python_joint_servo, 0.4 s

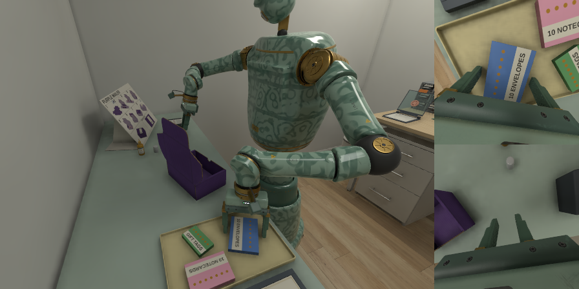R joints 78 42 -85 119 93 -105 111, 449 -160 937, 26 -1 -96, -2 -100 0, 35. L joints 25 61 -37 107 81 -103 127, 406 406 822, 7 16 -98, 88 -48 -1, 99. Torso joints 342. Base. Camera 616 762 1314, -30 -83 -46, -94 35 -1
right.servo_j([1.369, 0.741, -1.490, 2.085, 1.618, -1.833, 1.937])
right.gripper.move(0.035)
left.servo_j([0.437, 1.062, -0.646, 1.868, 1.419, -1.804, 2.216])
left.gripper.move(0.099)
torso.move(0.342)
base.move(0.000, 0.000, 0.000)

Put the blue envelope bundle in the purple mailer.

left.servo_j([0.438, 1.062, -0.646, 1.867, 1.420, -1.805, 2.215])
left.gripper.move(0.095)
